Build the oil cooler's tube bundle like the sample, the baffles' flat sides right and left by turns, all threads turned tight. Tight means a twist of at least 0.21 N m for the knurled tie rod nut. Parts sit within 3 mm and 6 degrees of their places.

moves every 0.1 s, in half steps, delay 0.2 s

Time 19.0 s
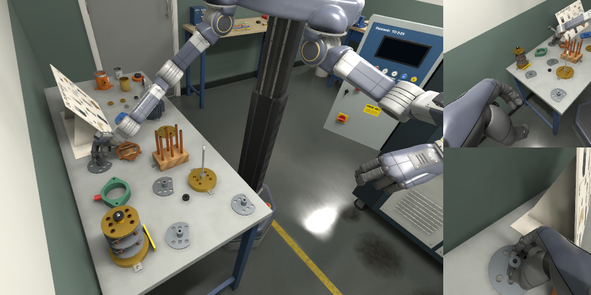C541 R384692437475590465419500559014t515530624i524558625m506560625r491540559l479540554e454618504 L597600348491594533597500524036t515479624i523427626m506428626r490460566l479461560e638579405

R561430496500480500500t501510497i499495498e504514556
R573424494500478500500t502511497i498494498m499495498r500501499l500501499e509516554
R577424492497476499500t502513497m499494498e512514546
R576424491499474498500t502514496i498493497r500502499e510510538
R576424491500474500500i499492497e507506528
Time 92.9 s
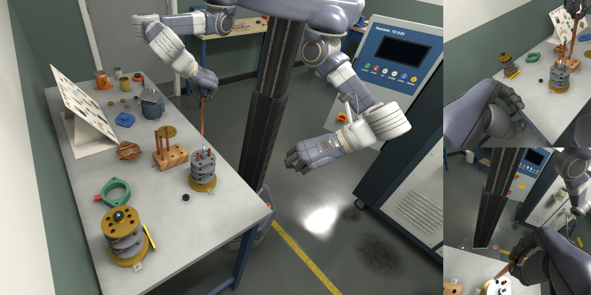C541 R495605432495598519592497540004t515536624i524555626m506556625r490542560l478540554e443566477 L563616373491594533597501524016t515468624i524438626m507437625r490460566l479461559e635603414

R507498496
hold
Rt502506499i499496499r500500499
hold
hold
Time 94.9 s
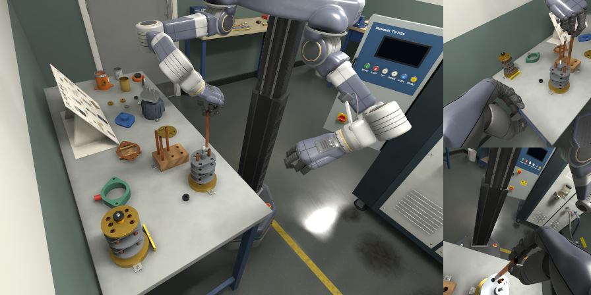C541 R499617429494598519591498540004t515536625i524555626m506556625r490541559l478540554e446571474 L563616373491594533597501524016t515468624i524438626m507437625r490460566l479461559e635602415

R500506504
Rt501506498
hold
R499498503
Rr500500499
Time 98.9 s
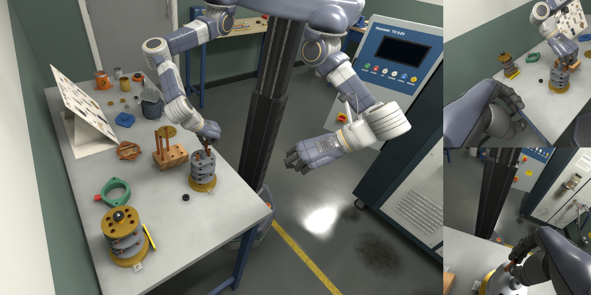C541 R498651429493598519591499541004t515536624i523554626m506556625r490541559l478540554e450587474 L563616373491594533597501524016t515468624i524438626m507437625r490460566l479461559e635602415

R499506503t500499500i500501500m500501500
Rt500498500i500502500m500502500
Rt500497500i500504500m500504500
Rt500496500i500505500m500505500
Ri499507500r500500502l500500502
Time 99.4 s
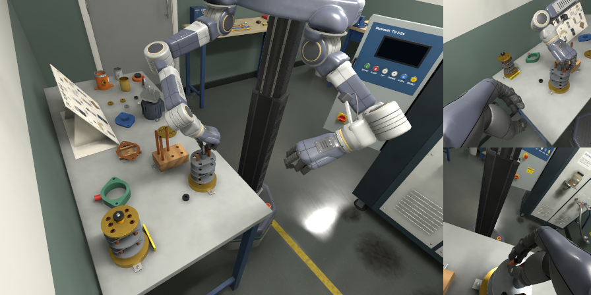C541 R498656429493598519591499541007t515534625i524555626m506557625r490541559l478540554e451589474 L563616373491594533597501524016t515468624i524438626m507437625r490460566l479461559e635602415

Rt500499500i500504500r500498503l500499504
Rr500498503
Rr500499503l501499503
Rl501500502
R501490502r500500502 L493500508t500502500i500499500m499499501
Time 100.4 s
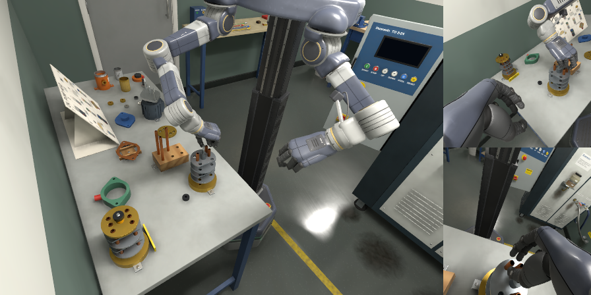C541 R498649429493598519592499539016t514531625i524562626m506562625r490540565l479539559e450587474 L557617376492594533597500524018t515470624i524437626m506436626r490460566l479461559e633604414

R428466548504536496500 L404520558497504499500e462510479
R428468548504536496500 L407520556497504499500e457510477
R430468547504536496500 L409520555498504501500e452510475
R430470547504538496500 L409522555496504502500e446508473
R430470547504538496500 L407520556496504502500e439506473
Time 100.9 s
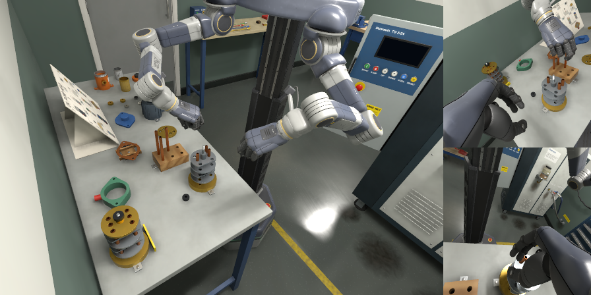C541 R480638439504597523600494508016t514531625i524562626m506562625r490540566l479539559e436584496 L531623391494595531598499520019t515470624i524437626m507436625r490460566l479461559e623608409

R428468548502536495500 L407520556498504501500e433502474
R428468548502536495500 L407520556498504501500e427500476
R430470547502536495500 L407522556496504500500e422498479
R430470549502536495500 L408522553496504500500e419498481
R430468549502536495500 L408520553e416496484
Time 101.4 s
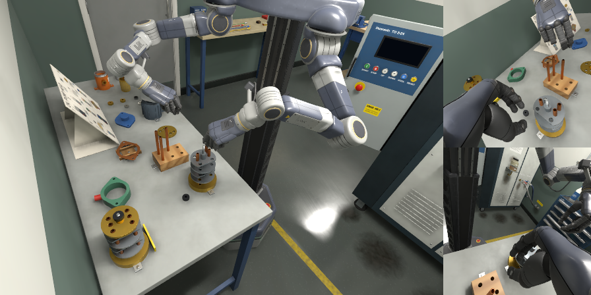C541 R461629452517596521596489472016t514531625i524562626m506562625r490540566l479539559e431582521 L506629406496595530599500515019t515470624i524437626m507436625r490460566l479461559e606609402

R430468547500536496500 L408520553498504501500e412494491
R431468546500536496500 L410520552496504502500e411490498
R432468548500536496500 L410522552496504502500e411488505
R432470548500536496500 L410522552e409488510
R432470548499536494500 L410522552498502501500e408488517
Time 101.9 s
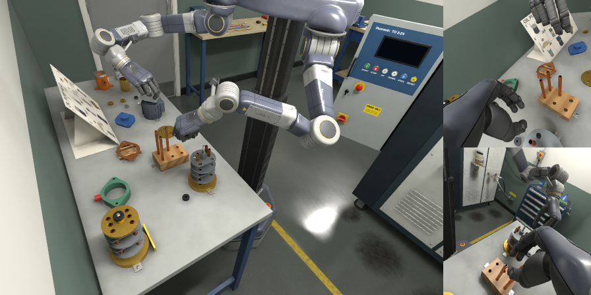C541 R441621464528595514580485442016t514531625i524562626m506562625r490540566l479539559e433580540 L480635420497596527599500511019t515470624i524437626m507436625r490460566l479461559e582607398

R432468548499536494500 L413528551498504501500e412488525
R432468548498536496500 L425534547e426492531
R434468547498536496500 L455542534498502501500
R437468548497536495500e511488526 L483542520
R437468548498536496500e509484522 L500524504
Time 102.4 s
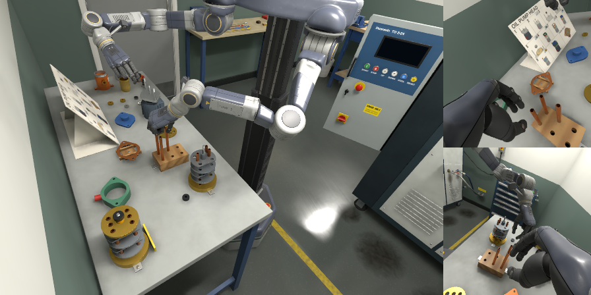C541 R422612477536593501554480418016t514531625i524562626m506562625r490540566l479539559e437577553 L455643435499597526600499507019t515470624i524437626m507436625r490460566l479461559e558604404

R436468546496536497500e506486517 L504506498499498503500
R434468547496536497500e507486514
R438470545496534497500e505486511
R451476536496528497500e504488507
R468484525499520498500
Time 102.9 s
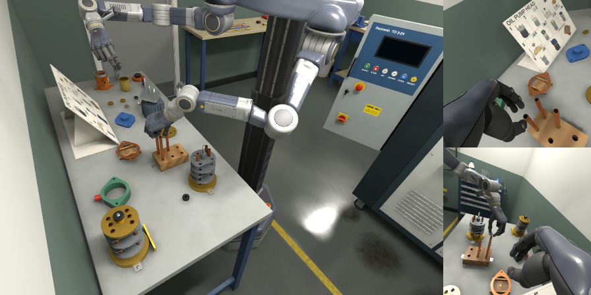C541 R403604490537592485522476405016t514531625i524562626m506562625r490540566l479539559e440573560 L453649437498597525600500507019t515470624i524437626m507436625r490460566l479461559e556606406

R487490513500510500500 L504498500
hold
hold
hold
L503498501
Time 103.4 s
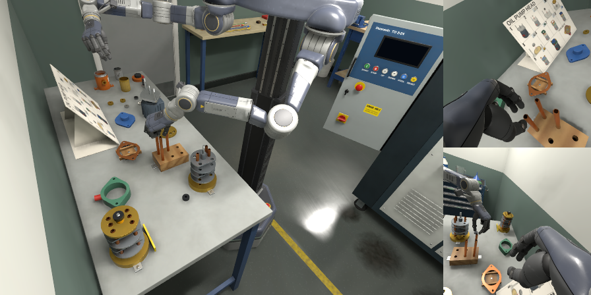C541 R394600495536591478506474404016t514531625i524562626m506562625r490540566l479539559e441571562 L453649437498597525600500507019t515470624i524437626m507436625r490460566l479461559e556606406

hold
R505498497
R507498496
hold
hold
L502514504
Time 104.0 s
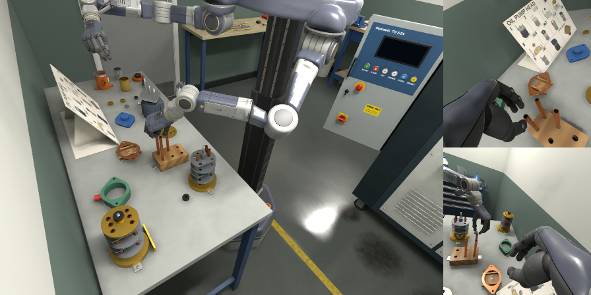C541 R395600495536591478506474404016t514531625i524562626m506562625r490540566l479539559e441572562 L453649437498597525600500507019t515470624i524437626m507436625r490460566l479461559e556606406

L502528508502502499500
L503534510
L504528507501500502500
L504516504
L503504501
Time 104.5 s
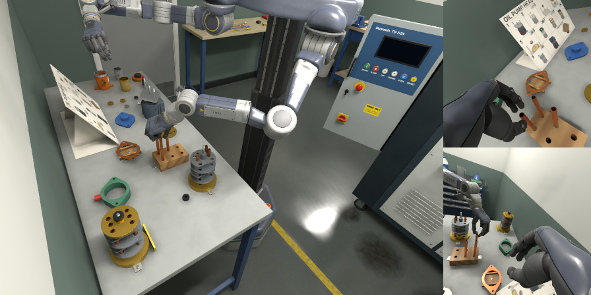C541 R395600495536591478506474404016t514531625i524562626m506562625r490540566l479539559e441572562 L452653438499597526600499507019t515470624i524437626m507436625r490460566l479461559e556608408

hold
Lt500495500i500506500m500504500
Lt500494500i500507500m500505500
Li499507499m500505500
Lt500495500i499507499m500505500
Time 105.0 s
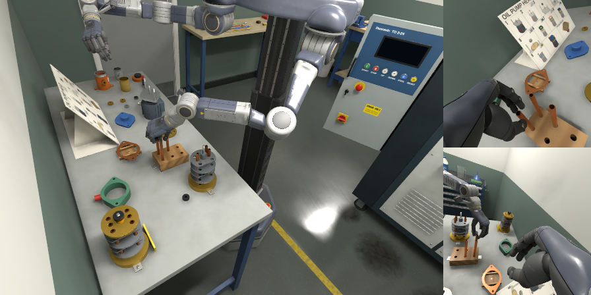C541 R395600495536591478506474404016t514531625i524562626m506562625r490540566l479539559e441572562 L452656439498597526600500507014t515468625i524440626m507438625r490460566l479461559e556609409

Lt500495500i500506500m500505500
Lt500499500i500501500m500501500
R504498500 Lt501494498i499501499m500502499r500500499l500500499
Lt501493497i499501498r500500497l500500497
Lt501492498i499504499m499504499
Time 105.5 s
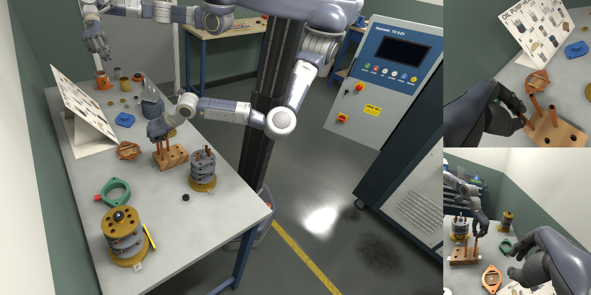C541 R395600495536591478506474404016t514531625i524562626m506562625r490540566l479539559e441572562 L452656439498597526600500507006t515465625i524446626m507443626r490460566l479461559e556609409

Li499505499m499505498r500500497l500500497
Lt501494499m500504498r500500497l500499498
hold
Li499503499m500503499r499499498
L503494501
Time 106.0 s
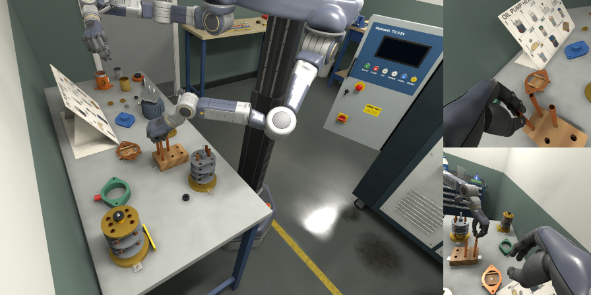C541 R395600495536591478506474404016t514531625i524562626m506562625r490540566l479539559e441572562 L452656439498597526600500507004t515464625i524446626m506443625r491460562l479460555e556609409

L503476501
L503452501
L504436500500496500500t500493498l501500499e494472483
L509428500500492500500m500504498e493470481
L513418498500482500500e495472482
L518410495500472500500e495472482
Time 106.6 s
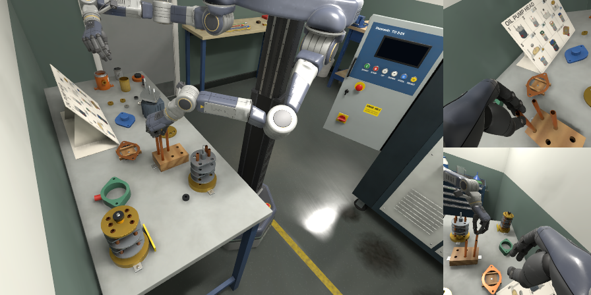C541 R395600495536591478506474404016t514531625i524562626m506562625r490540566l479539559e441572562 L452650439498597526600500507004t515464625i524446626m506443626r490459560l478460555e556606407

L526412494498466501500e500472482
L536420491498464501500e503476483
L546432485498466501500
L556444483499466498500
L568450479499466498500
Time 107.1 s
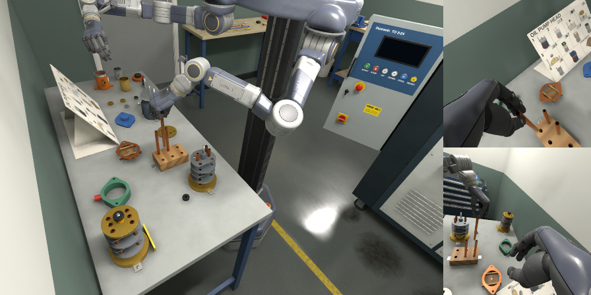C541 R395600495536591478506474404016t514531625i524562626m506562625r490540566l479539559e441572562 L458625437491597524594501533004t515464625i523446626m506443626r490459560l479460554e557599401

L576456477500466500500
L583458474499466498500e531490482
L589458473499466498500e531486482
L591458472497466499500e529486483
L591464472497468499500e530488485
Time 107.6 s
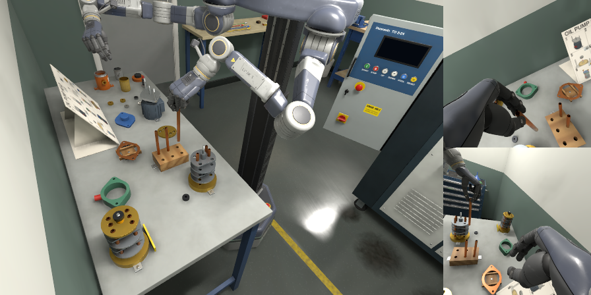C541 R395600495536591478506474404016t514531625i524562626m506562625r490540566l479539559e441572562 L475612431483597518579502562004t515464625i523446626m506443626r490459560l479460554e564597397

L583482474498474496500
L575502475498484496500e550500488
L562508480499492498500e559488484
L549504486e555476481
L532500493e539476485
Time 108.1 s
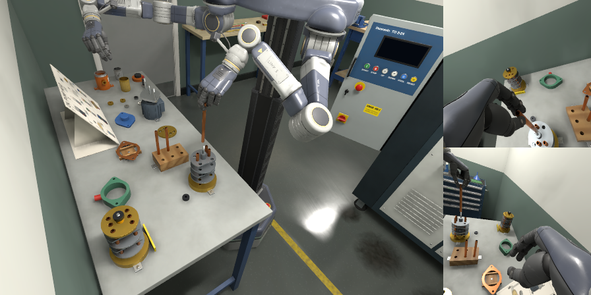C541 R395600495536591478506474404016t514531625i524562626m506562625r490540566l479539559e441572562 L498605423480597511560503580004t515464625i523446626m506443626r490459560l479460554e575595393

L520500495e526480489
Le511490495
hold
L503498501
hold
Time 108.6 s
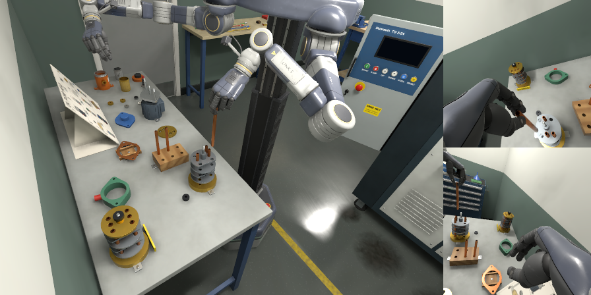C541 R395600495536591478506474404016t514531625i524562626m506562625r490540566l479539559e441572561 L505606421480597511559503581004t515464625i523446626m506443626r490459560l479460554e585590389

hold
hold
L505498502
hold
L504500500
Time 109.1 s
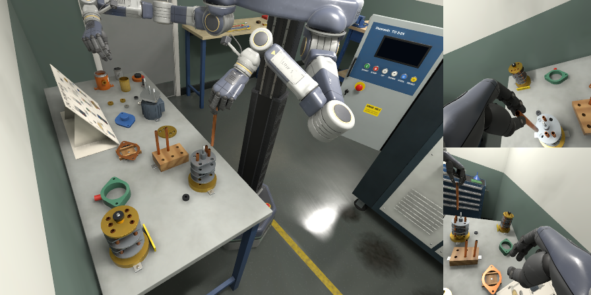C541 R395600495536591478506474404016t514531625i524562626m506562625r490540566l479539559e441572562 L505606421480597511559503581004t515464625i523446626m506443626r490459560l479460554e584591389

L504500500
hold
hold
L503512501
L503530501501500497500
